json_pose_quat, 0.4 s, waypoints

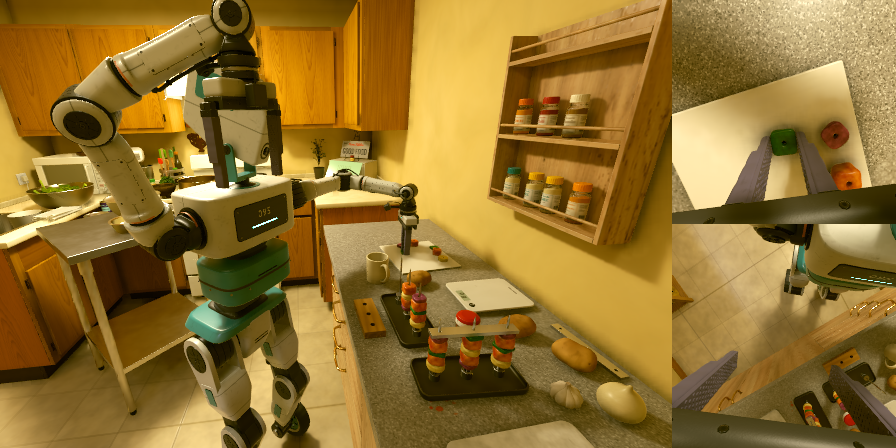R 323 -185 1383, 0 0 -100, 0 100 0, 128. L 374 575 935, 0 0 -100, -58 82 0, 35. Base. Camera 779 -590 1487, -51 79 -33, 84 54 -2
{"right": {"position": [0.323, -0.185, 1.383], "rotation": [0.000, 0.000, 1.000, 0.000], "gripper": 0.128}, "left": {"position": [0.374, 0.575, 0.935], "rotation": [0.000, 0.304, -0.953, -0.002], "gripper": 0.035}, "base": [0.000, 0.000, 0.000]}

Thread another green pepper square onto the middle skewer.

{"left": {"position": [0.374, 0.575, 0.957], "gripper": 0.032}}
